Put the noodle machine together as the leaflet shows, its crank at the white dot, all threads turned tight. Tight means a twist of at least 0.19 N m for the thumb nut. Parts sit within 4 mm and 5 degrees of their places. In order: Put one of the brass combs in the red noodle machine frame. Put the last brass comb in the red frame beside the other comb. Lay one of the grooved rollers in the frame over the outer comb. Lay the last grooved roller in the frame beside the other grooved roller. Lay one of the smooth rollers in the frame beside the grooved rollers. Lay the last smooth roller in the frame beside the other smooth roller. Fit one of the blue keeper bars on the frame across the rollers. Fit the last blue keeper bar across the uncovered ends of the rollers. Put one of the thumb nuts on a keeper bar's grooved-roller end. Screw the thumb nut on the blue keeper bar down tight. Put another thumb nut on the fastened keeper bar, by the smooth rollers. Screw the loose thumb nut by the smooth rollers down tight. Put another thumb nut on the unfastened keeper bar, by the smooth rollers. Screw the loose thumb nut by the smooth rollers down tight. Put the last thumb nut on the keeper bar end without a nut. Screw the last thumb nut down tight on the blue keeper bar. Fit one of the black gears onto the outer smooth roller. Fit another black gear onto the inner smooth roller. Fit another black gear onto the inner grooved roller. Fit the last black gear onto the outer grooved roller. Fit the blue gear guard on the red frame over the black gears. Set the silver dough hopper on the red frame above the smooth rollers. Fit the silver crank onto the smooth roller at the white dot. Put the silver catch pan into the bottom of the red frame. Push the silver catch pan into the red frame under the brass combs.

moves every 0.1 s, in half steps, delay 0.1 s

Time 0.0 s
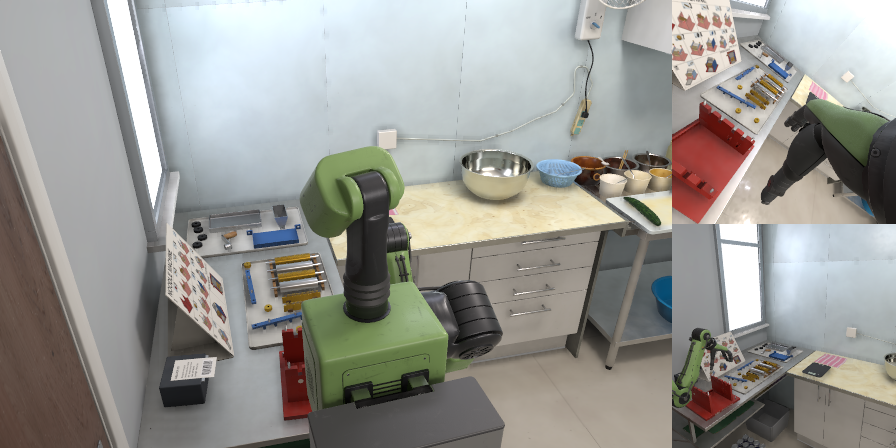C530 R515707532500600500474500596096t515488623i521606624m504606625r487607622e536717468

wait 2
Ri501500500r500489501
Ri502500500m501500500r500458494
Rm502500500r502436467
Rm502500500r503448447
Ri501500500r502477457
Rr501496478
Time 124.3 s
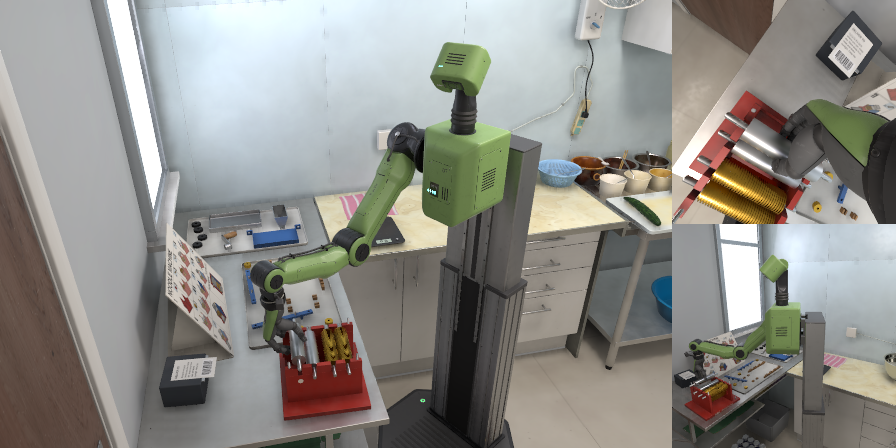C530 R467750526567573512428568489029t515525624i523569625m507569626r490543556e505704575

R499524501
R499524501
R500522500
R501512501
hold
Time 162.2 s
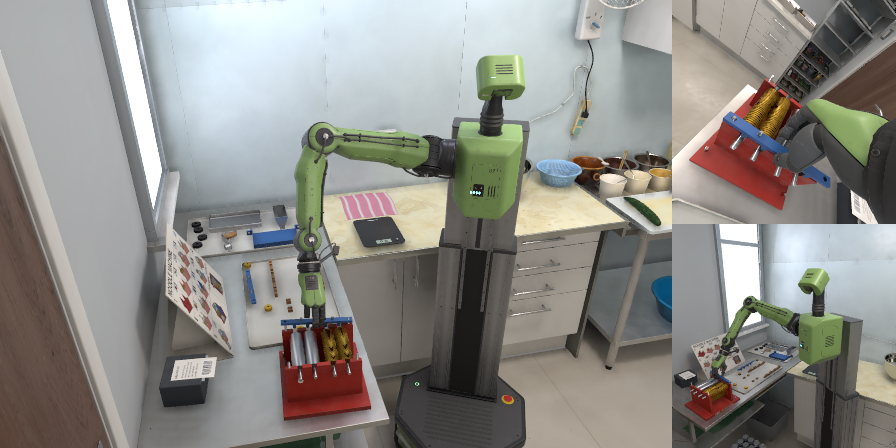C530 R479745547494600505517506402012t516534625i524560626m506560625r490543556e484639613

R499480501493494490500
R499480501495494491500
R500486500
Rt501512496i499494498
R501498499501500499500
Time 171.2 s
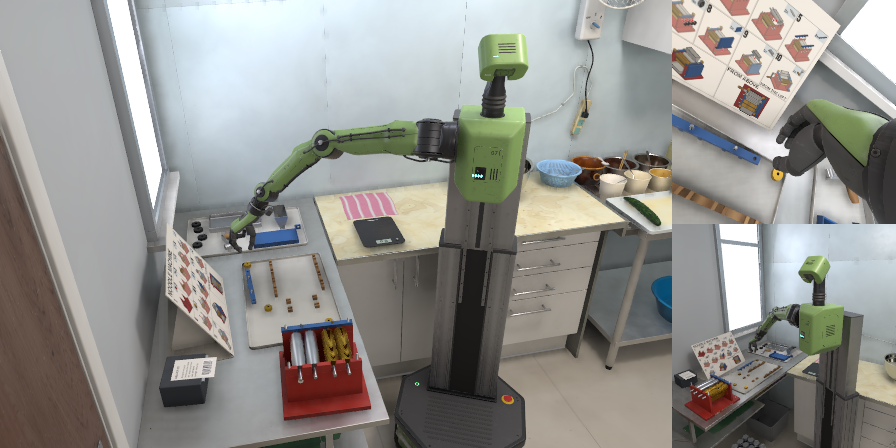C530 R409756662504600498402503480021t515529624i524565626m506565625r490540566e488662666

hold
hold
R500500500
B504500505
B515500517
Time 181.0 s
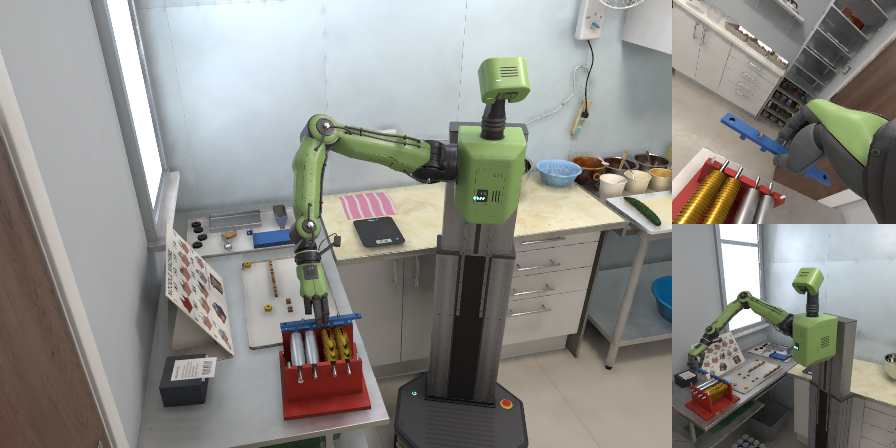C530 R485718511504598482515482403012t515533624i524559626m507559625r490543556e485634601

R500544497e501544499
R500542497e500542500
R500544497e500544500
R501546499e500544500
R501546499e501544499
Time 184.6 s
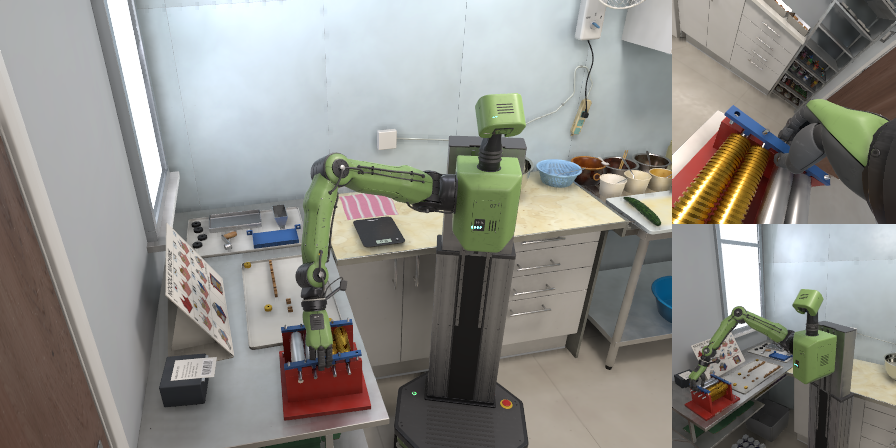C530 R485750510497600502515502401007t515535624i523556625m506557625r490543556e492651584

hold
R500508500498500504500
R501514501497500508500
R503518503495500510500
R503520503497498508500
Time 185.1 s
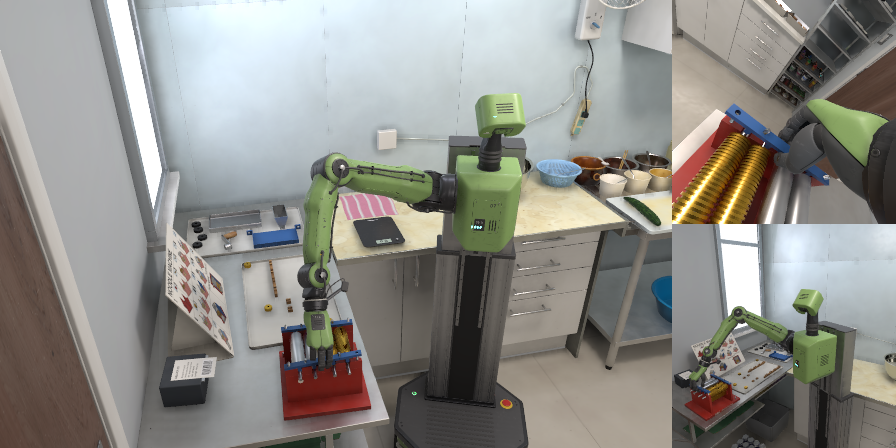C530 R485750510493600500514501401007t515535623i523557625m506558625r490543556e492651584

R500514500498498507500
Rt500509498i499494498
R501502501500500500500
hold
R500504500t500507498i499495498
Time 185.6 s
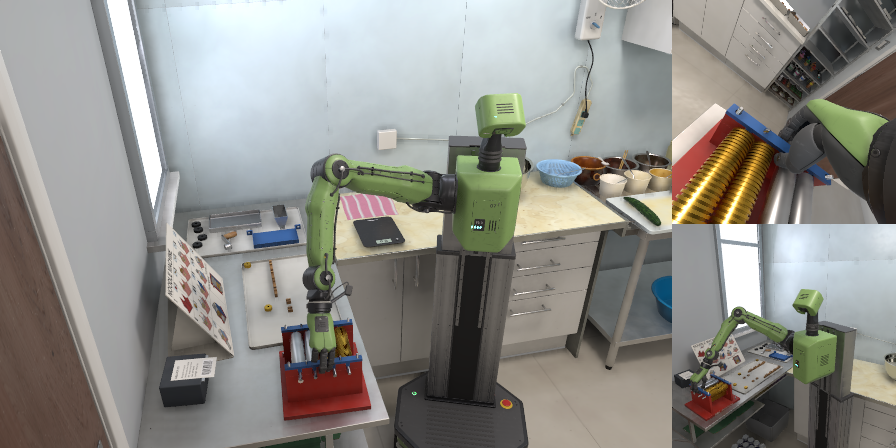C530 R485752510489599499515500401008t515535624i524557626m506558625r490543556e492651583

Rt500503499i500499499m500499499
Rt500499500i500501500m500501500
Rt500498500i500502500m500503500
Rt500497499i500504500m500504500
Rt500496500i500504500m500505500
Rt500494500i500508500m500507500r500498504
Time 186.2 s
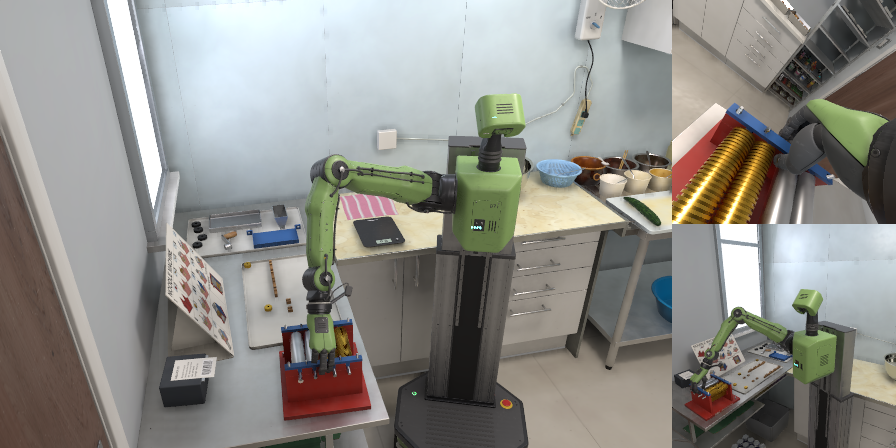C530 R485753510489599499515500401014t515532624i524560625m506561625r490543556e492652583

Rr500499505
Rr500499505
Rm501501500r500499506
R500496500499500499500
R500482500496498496500r500499504
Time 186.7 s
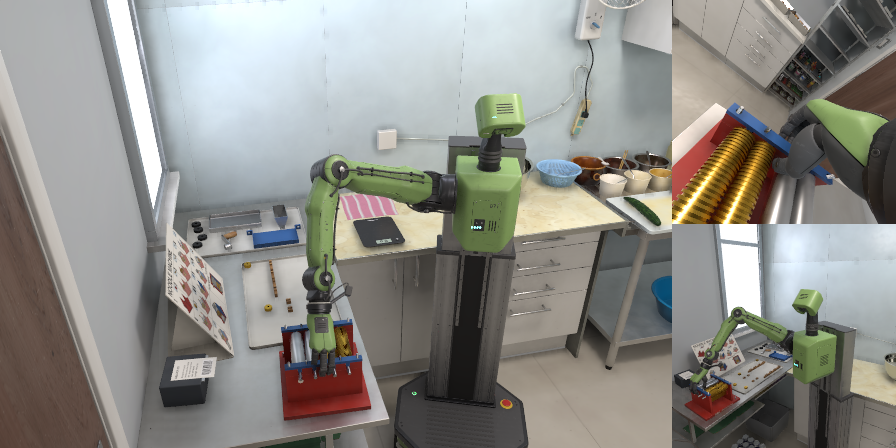C530 R485753510489599499515500401026t515527624i524568625m506567625r490541563e492652584

R499466501492494491500t500496500i500504500m500504500
R500452503491490487500
R508448506491486484500
R539448513486482483500
R573454522482478478500
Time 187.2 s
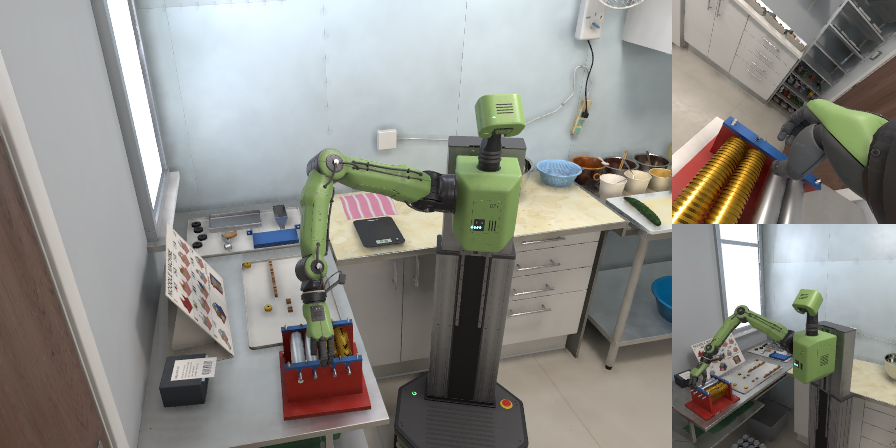C530 R487742511500600491523491403033t515523624i524571625m506571625r490540566e487651596

R597474533482478478500
R606500540484480482500
R605526545488486484500
R594548551491494484500
R577566559498504486500
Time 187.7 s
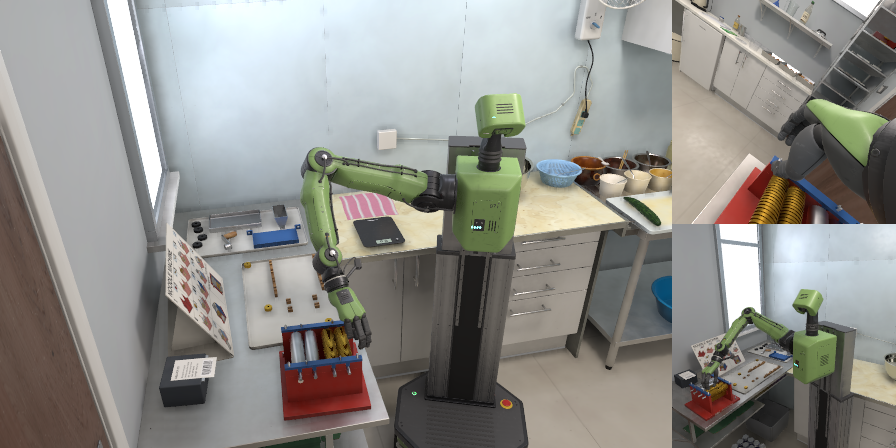C530 R514741520519596478535473410034t515523624i524571625m506571625r490540566e481663611

R563578567503510489500
R548586572507516490500
R537588575513520491500
R530586579516522493500
R523584583519526496500
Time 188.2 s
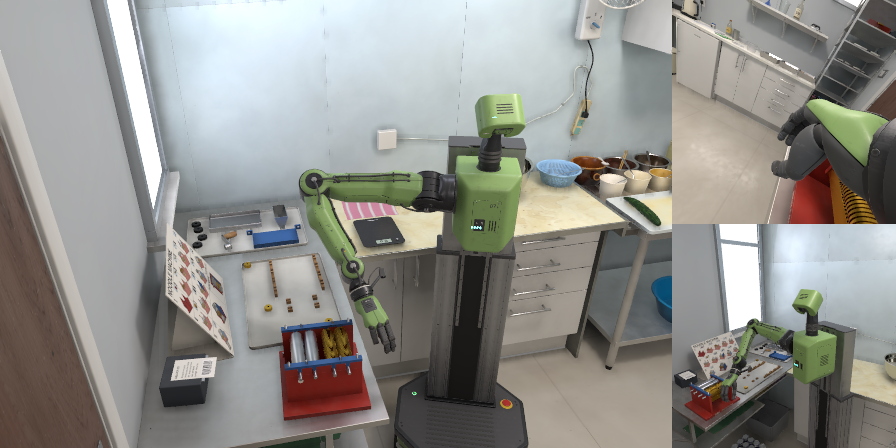C530 R528763539526595480520475405034t515523624i524571625m506571625r490540566e478685624

R517580588521528499500
R511574594524528502500
R504570595525528504500
R497566599527530505500
R492562603529532508500
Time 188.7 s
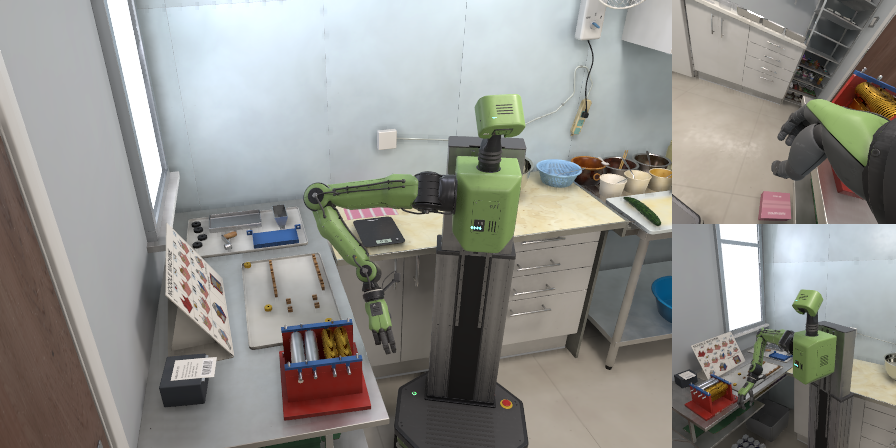C530 R531784564521597493493495400034t515523624i524571625m506571625r490540566e483701643

R488556604529532511500
R481552600529530511500
R478546594528528512500
R478536576524524511500
R481524556518518508500
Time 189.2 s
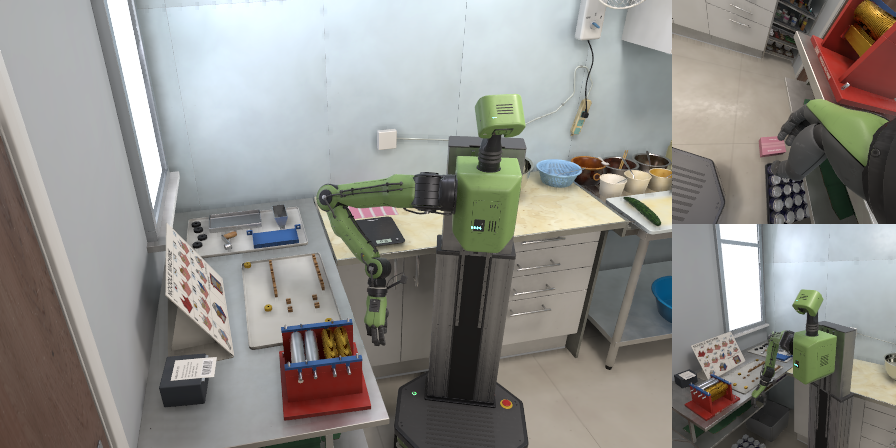C530 R527798591513598514465517408034t515523624i524571625m506571625r490540566e493708661

R488512531511510506500
R495504513
hold
hold
hold
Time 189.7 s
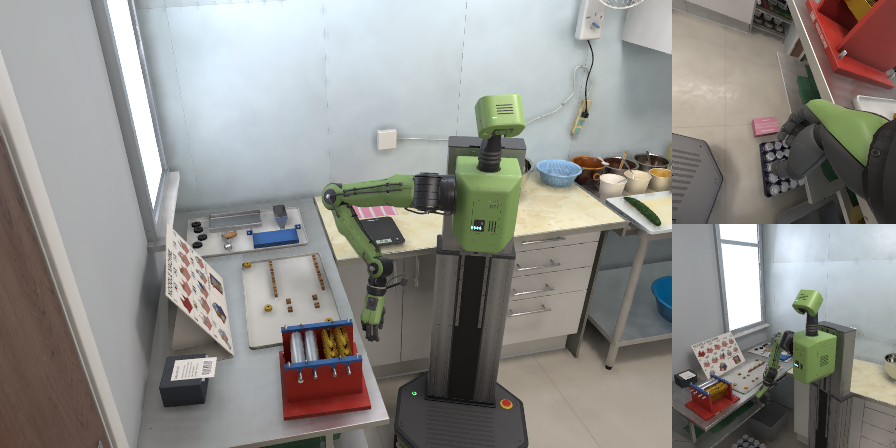C530 R525801597511598519458522412034t515523624i524571625m506571625r490540566e494708662

R501494499e500494500
R501484499e500484500
R500474500e500472500
R500464500e499462499
R500454500e492452491
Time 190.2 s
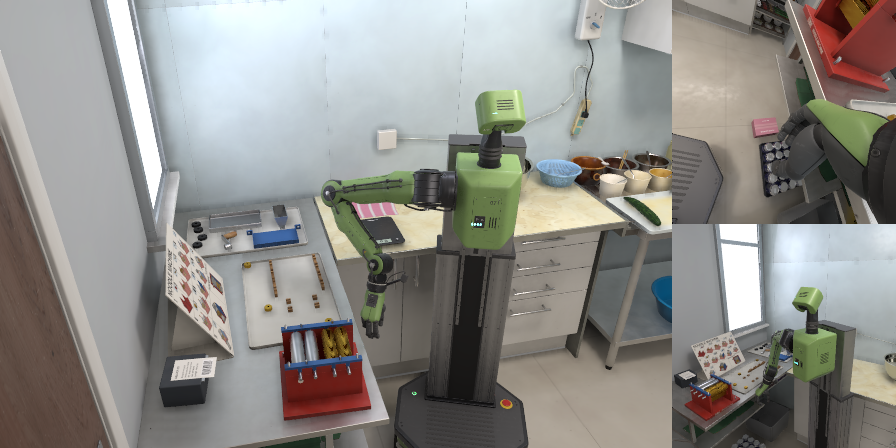C530 R525795597511598519459522412034t515523624i524571625m506571625r490540566e494703662

R500446500e484442482
R500448500e489446488
R499452501e496452496
R500456503e501458501
R500454503e499456499
